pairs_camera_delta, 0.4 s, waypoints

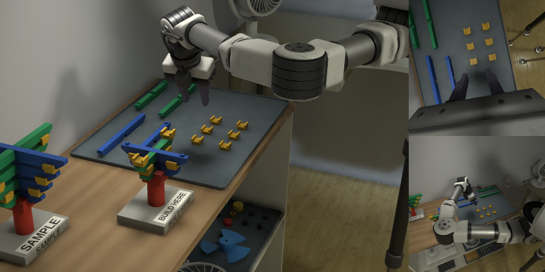R -21 -89 1618, 14 66 73, 92 18 -34, 40. Base. Camera 814, 1 -89 -46

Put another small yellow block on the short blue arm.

position x=+47 y=-2 z=+160 rotation rx=+0.1 ry=-0.1 rz=+0.0 | base forward=+0 left=+0 turn_left=+0.0
